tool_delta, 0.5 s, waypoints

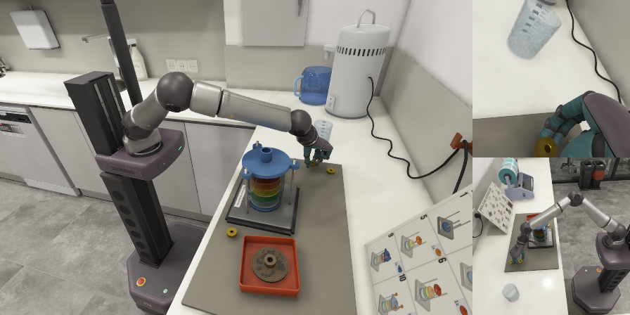R 257 524 700, 2 100 2, 84 -3 54, 20, tips 15 26 125, 24 62 126, 6 62 125, -10 40 59, -21 40 54. Base. Camera 567, -3 57 82, 100 5 0

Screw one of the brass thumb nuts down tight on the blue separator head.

R503486374500500493485t501516496i499492498m500492497r500501498l500501497 B500500500
